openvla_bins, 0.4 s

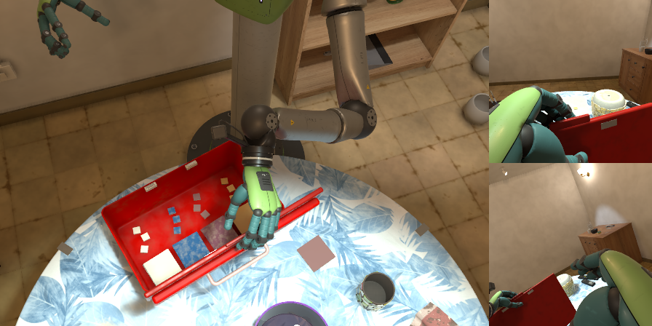R -320 -261 1017, 73 68 8, -46 58 -67, 96, tips 15 -12 123, 21 106 124, 4 106 125, -13 107 122, -28 104 102. L -17 138 992, -45 81 38, -51 -58 64, 41, tips 15 -19 124, 21 -75 125, 4 -75 125, -12 -76 122, -28 -78 109. Camera 1310, 4 -47 -88

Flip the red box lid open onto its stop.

128 128 128 128 128 128 255 128 128 128 128 128 128 128 128 128 128 128 128 128 128 128 143 151 125 142 118 130 112 128 128 128 128 128 128 128 128 128 128 128 128 128 128 128
